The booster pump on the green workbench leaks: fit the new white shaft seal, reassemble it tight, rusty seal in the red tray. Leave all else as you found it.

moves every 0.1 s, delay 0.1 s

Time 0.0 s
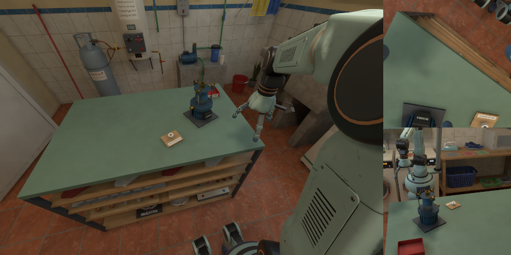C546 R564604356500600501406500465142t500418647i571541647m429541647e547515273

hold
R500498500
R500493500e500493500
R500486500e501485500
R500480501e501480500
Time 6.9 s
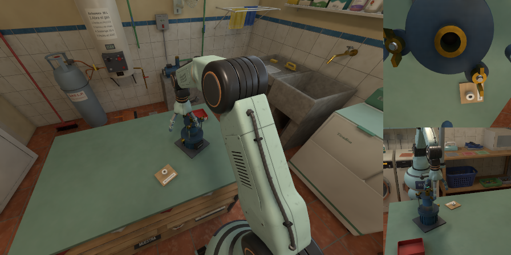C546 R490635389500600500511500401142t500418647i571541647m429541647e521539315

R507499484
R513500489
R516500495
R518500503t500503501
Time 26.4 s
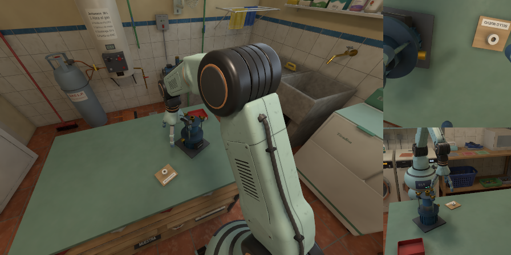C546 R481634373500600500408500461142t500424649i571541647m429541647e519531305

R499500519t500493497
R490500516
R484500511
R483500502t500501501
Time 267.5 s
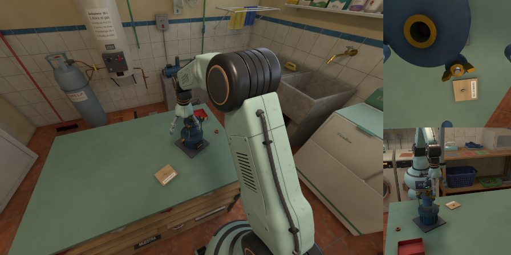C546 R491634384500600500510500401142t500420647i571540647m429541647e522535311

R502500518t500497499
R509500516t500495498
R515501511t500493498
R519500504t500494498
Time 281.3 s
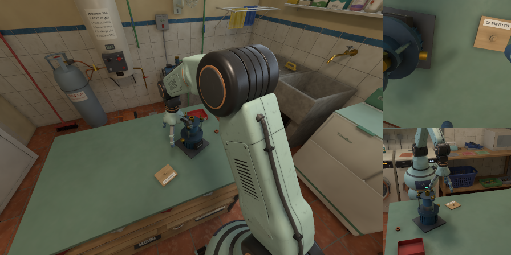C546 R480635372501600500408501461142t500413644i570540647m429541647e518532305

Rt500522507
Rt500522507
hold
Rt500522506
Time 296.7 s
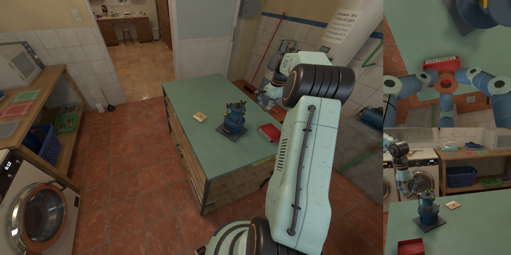C546 R608624409506599511539488591023t500480646i517509647m483509646e571546323

R543532513506549504500
R541539512506546505500
R536549510506541504500
R529555508505532503500
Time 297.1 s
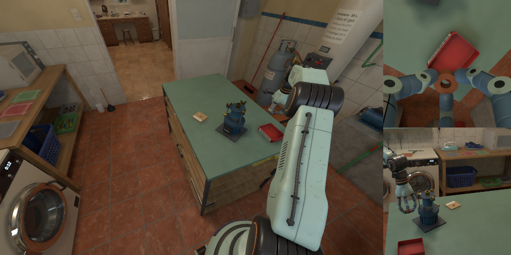C546 R627637415507599514591488540023t500480646i517509647m483509646e582562329

R519558506504522502500
R512557504503514501500
R506549502502507501500
R501534501501502500500
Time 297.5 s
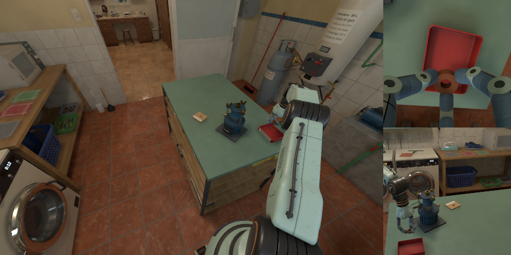C546 R636662417509598516599490503023t500480646i517509647m483509646e589579334

R499518500t500511496i491492495m507494497
R499505500t500509496i493493496m504495498
hold
Rt500511495m505495497
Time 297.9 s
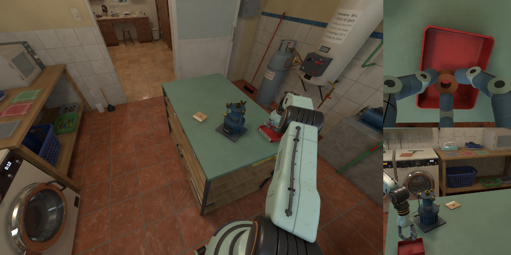C546 R637671417509598517600490501024t500479646i517509647m482509646e590584335

R501500501
R508500502502500499500
R514502503504500498500
R512507503503500498500i492492496m507494497
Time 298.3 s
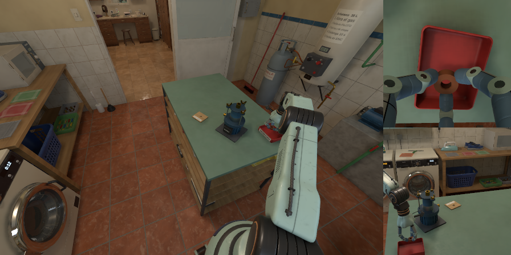C546 R638671418510598518599490501024t500480646i517509647m482509646e590584334

R507514502
R503523501501500499500t500511495i492492495
R501529500m508494496
R500525500
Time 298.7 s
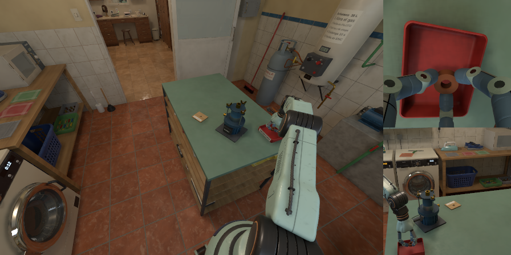C546 R642678419512597521599488501024t500480646i517509647m482509646e592589335

R500518500
R500509500
Ri491491495
hold
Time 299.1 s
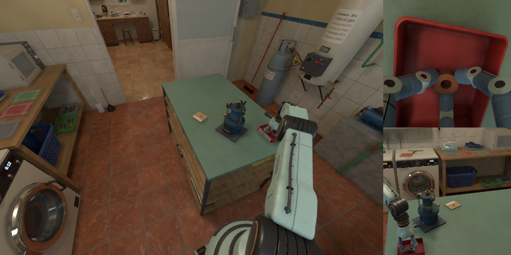C546 R642686419512597521599487501023t500480646i517509647m482509646e592595335

hold
Rt500506498i495496498m504497498
R500499500t500501500i499500500m501500500
Rt500498500i502501500m498501500
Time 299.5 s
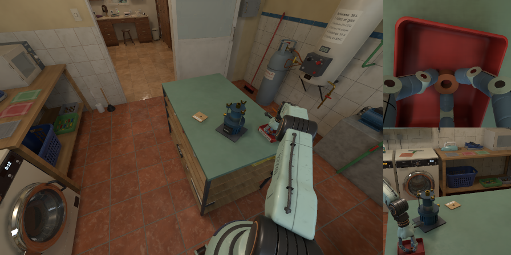C546 R642686419512597521599487501024t500479646i517509647m482510646e592595335

R500497500t500496500i504502500m496502500
R500485500t500489500i511506499m491505500
R500471500t500480500i518511499m483510500
R499456499t500484500i515509500m486508500
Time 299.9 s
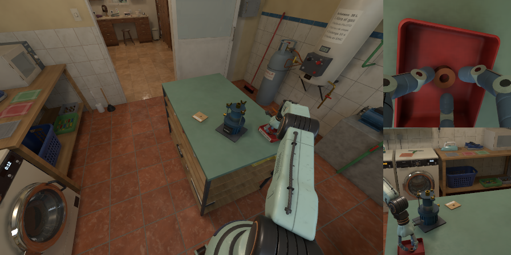C546 R642681419512597521599487501040t500471647i524513647m476513646e592592335

R498445498499500501500t500491500
R495438495498500501500t500498500i503502500
R491441492496500502500m499501500
R485444488495500503500
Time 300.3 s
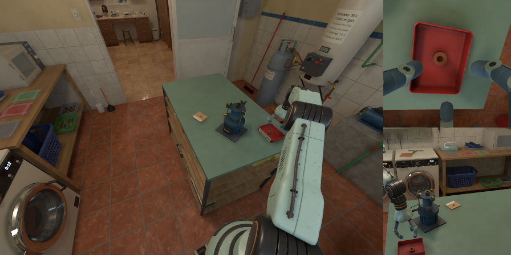C546 R640657417511597520599488501066t500459647i536521647m464520646e590578332

R480452483493500504500
R474464478491500505500
R471477475490500505500
R473490477491500505500
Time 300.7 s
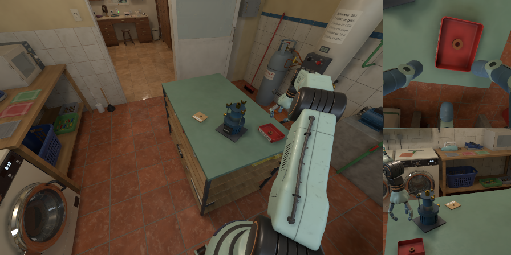C546 R631638409505599510600494502066t500459647i536521647m465520646e586563329

R477501481492500505500
R486511489495500503500
R495515496498500501500
R499511498
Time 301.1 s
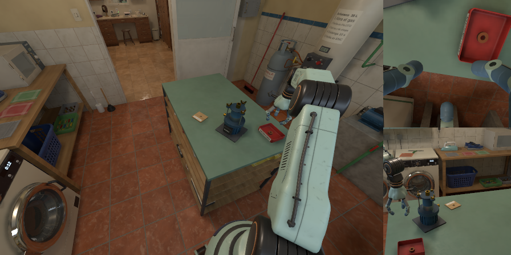C546 R623640402500600501600500503066t500459647i536521647m465520646e582557327

hold
hold
hold
hold
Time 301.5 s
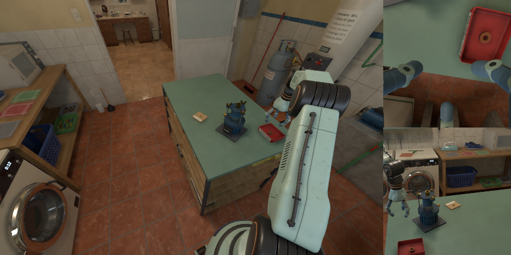C546 R622641402500600500600500503066t500459647i536521647m465520646e582557327

hold
hold
hold
hold
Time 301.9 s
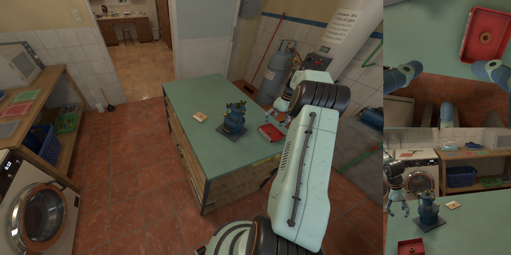C546 R622641402500600500600500503066t500459647i536521647m465520646e582557327

hold
hold
hold
hold
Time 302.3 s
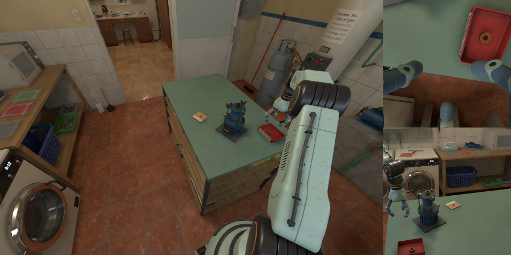C546 R622641402500600500600500503066t500459647i536521647m465520646e582557327

done
